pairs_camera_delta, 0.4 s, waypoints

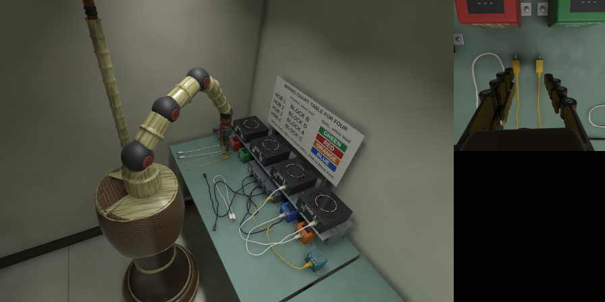R -11 -34 1672, -2 75 67, 46 60 -65, 50. Base. Camera 1164, 7 -75 -65

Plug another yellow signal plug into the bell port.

position x=-17 y=+0 z=+30 rotation rx=+0.4 ry=-0.6 rz=+0.2
